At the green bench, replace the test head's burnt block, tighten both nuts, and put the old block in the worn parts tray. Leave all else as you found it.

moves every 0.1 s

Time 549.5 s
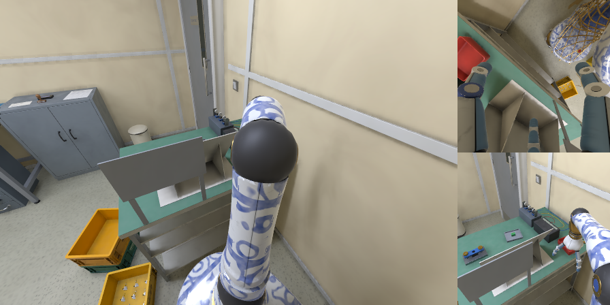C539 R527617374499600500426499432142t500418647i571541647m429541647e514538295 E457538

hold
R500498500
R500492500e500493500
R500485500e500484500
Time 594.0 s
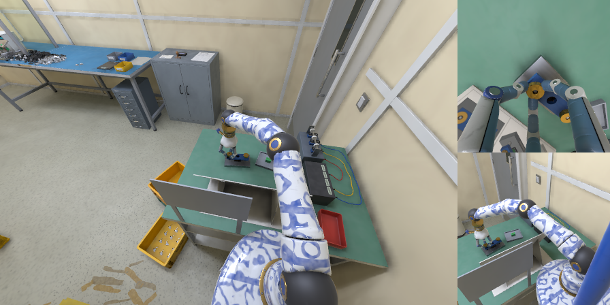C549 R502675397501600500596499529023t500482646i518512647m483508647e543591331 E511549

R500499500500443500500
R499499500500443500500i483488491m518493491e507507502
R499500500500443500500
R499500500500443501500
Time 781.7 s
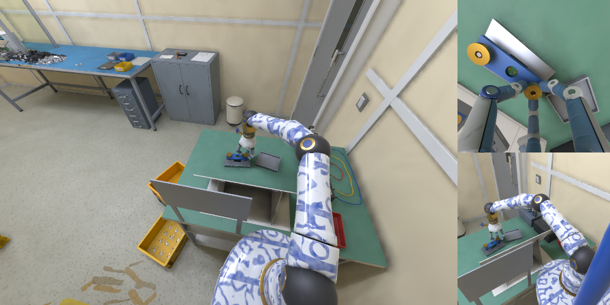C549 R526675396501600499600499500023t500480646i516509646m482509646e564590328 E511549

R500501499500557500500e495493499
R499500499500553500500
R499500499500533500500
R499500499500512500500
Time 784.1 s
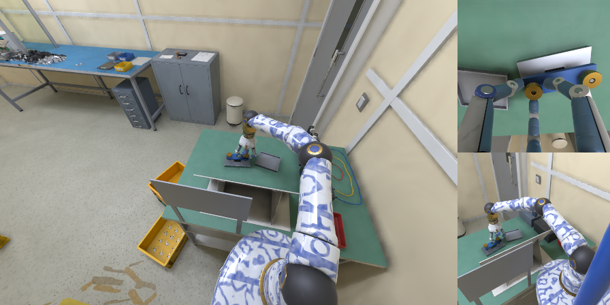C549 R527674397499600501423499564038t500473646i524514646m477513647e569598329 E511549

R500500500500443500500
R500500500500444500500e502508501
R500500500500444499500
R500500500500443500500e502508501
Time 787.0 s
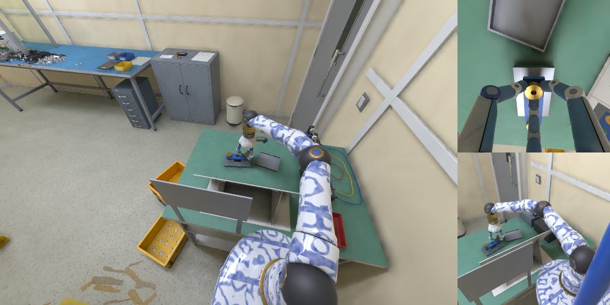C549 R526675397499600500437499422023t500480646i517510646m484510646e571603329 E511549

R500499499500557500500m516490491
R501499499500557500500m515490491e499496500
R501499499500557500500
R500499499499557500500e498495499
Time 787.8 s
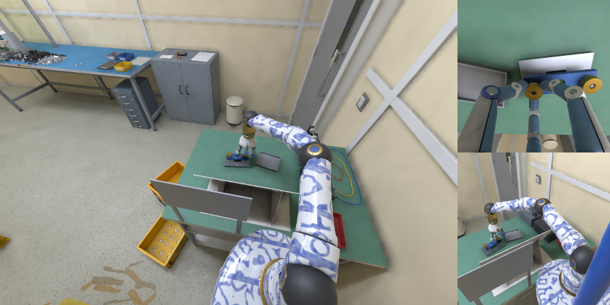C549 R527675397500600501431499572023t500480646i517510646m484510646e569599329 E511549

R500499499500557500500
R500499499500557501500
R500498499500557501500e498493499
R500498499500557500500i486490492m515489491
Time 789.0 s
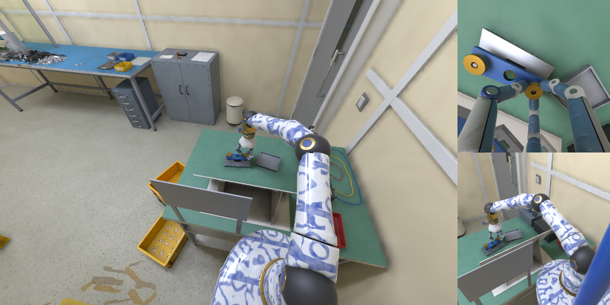C549 R526675396501600499598499480023t500480646i518510646m484509646e564590328 E511549

R499498500500553500500
R499499500501533500500
R499498500501512500500
R500498500500502500500
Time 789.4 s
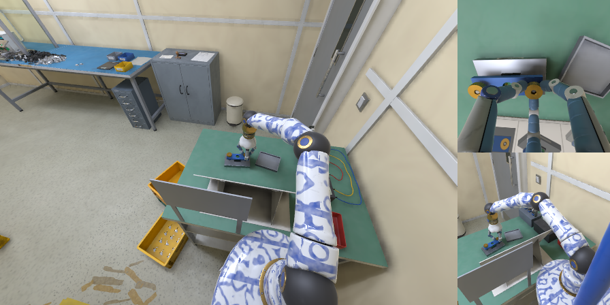C549 R525675396500600500582500442023t500480646i518510646m484509646e562587328 E511549

hold
hold
R500499500500497500500t500509496i489493494m510491494
R500498500500492500500t500503498i496497498m504497498
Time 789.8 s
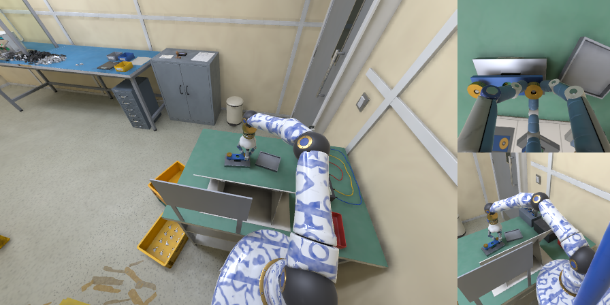C549 R525675396500600499584499445023t500480646i517510646m484509646e562587328 E511549

R500498500500482500500t500499500i501500500m500501500e504504501
R499499500500471500500t500499500i501500500m499501500
R500499500500459500500t500498500i502500500m499501500
R500499500500449500500t500498500i502500500m499501500e507508501
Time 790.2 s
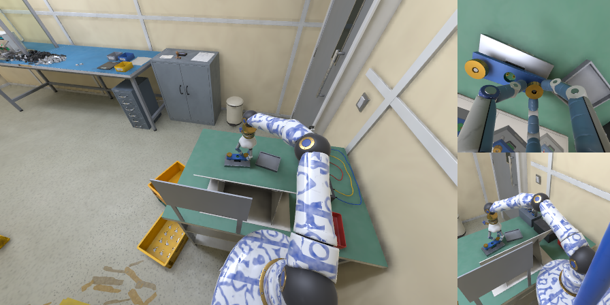C549 R526675396501600499600499492028t500478646i520512646m481510647e563589328 E511549

R501500500500444500500t500496500i504502499m496503499
R501501500500443500500i503502500m495503499
R500501500500443500500i502501500e506510501
R499500500500443500500t500499500
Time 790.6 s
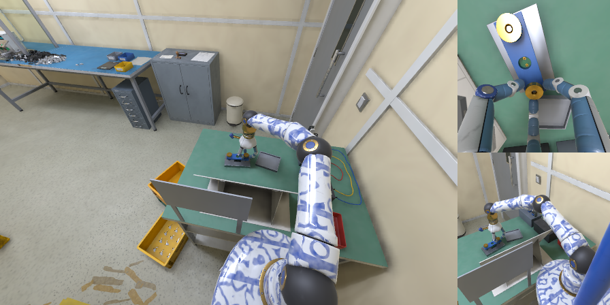C549 R526675396501600500572499569036t500474646i523513646m477513646e566593329 E511549

R500499500500444500500
R500499499500444500500e506508501
R501500500500444500500
R501500500500444500500
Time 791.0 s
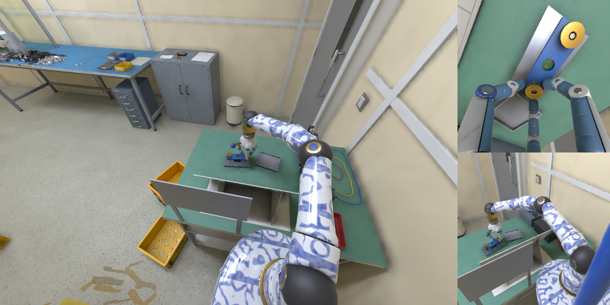C549 R527675396500600501496499600037t500474646i523513646m476513646e568596329 E511549

R499500500500443500500e503508501
R499500500500443500500
R501500500499444500500
R501499499500444500500e503506501
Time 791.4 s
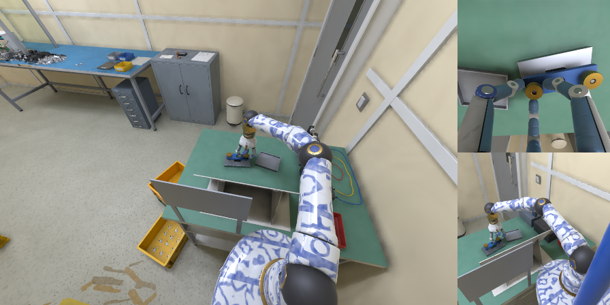C549 R527674397499600500423499564037t500474646i523513646m476513646e569598329 E511549

R500500499500443500500
R500500500500443500500e502508501
R499500500500443500500
R500500500500444500500e501506501
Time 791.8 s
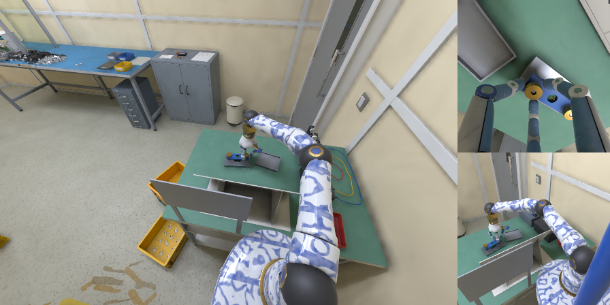C549 R526674397499600500401499484037t500474646i523513646m476513646e571601329 E511549

R500500500500444500500
R500500500501443500500e502505501
R500499500501443500500
R500499500500444500500e502507500
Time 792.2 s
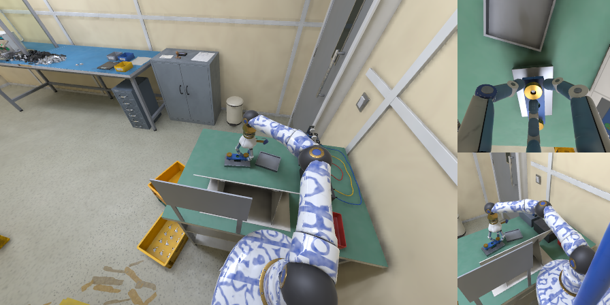C549 R526674397499600500446499416037t500474646i523513646m476513646e571603330 E511549

R500500500500444500500
R500500500500445500500
R500499499501455500500e501502501
R500500499501467500500
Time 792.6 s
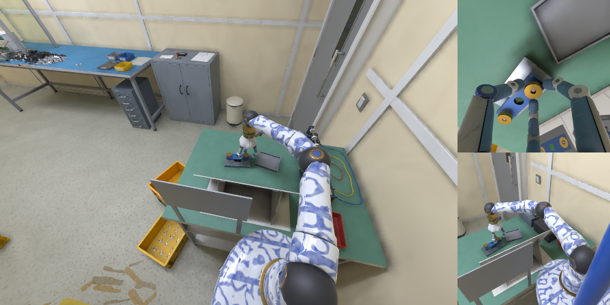C549 R525675397500600499516499401037t500474646i523513646m476513646e572605330 E511549

R500500500500480500500
R500500500500490500500
R500500500500496500500
hold
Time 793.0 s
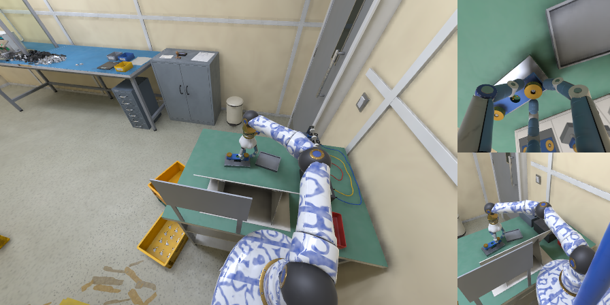C549 R525675397500600499530499405037t500474646i523513646m476513646e572605330 E511549

R500500500500500500500
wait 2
R500499500500501500500t500502500i498499500m502499500
R500499500500502500500t500504500i497498500m504498500
R500499500500504500500i497498500
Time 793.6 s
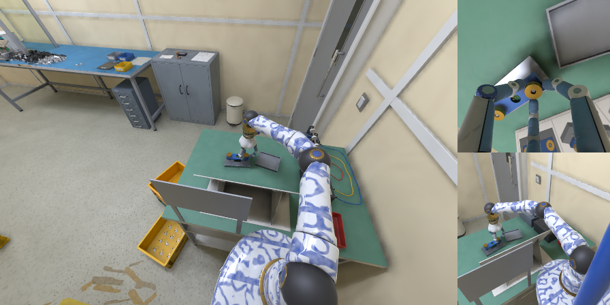C549 R525675397500600499529499404034t500476646i521512646m478512646e572605330 E511549

R500500500500507500500t500504500i496498500m504498500
R500500501500513500500t500504500m504498500
R500500501500520500500t500499500i496498500e499503501
R500500500500529500500t500499500i500500501m499500500
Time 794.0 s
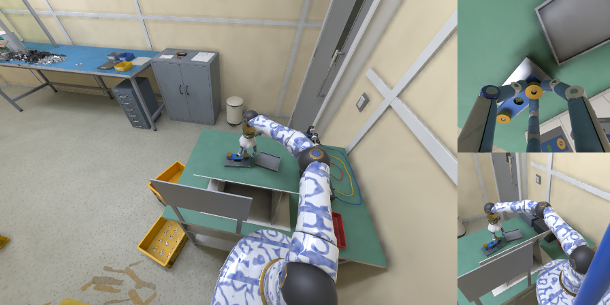C549 R525675397500600499510499401027t500479646i519511647m482511647e571605330 E511549

R500500500500538500500t500505498i494497497m505496497
R499500500500547500500t500511496i488493494m512493494e499495499
R499499500500554500500t500513495i483491491m516491492
R500499500500556500500m514491493e499497500
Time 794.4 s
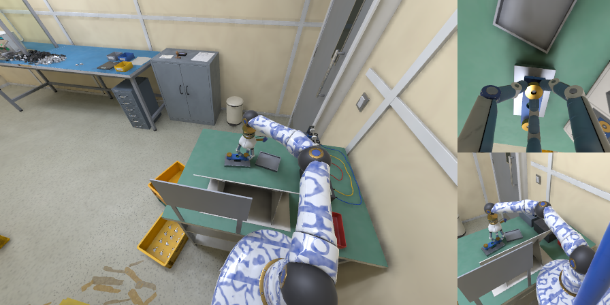C549 R526675398499600500446499416024t500480646i518509646m484510645e571603330 E511549

R500499499500557500500
R500499499500557500500m512491493
R499499500500557500500e498497500
R499499500500557500500
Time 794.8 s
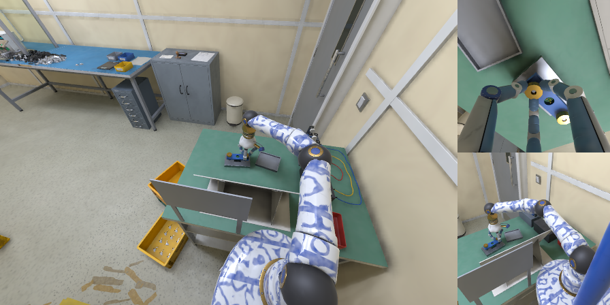C549 R526675398500600500401500485023t500480646i518509646m484510645e570602330 E511549

R500499500500557501500
R500499500500556500500e498494499
R500499500500556500500
R500499500500557500500
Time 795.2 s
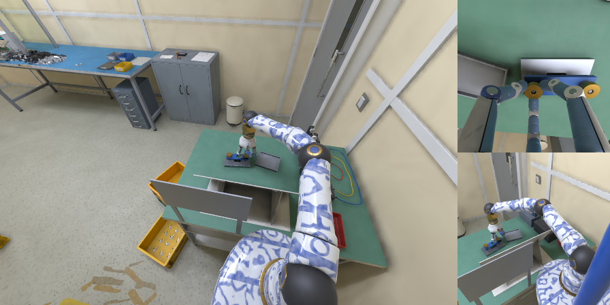C549 R527675397500600501423500564023t500480646i518509646m483509645e569599329 E511549

R500499500500557501500e499495499
R499499500500557501500
R499499500500557500500e497495499
R499499500500557500500
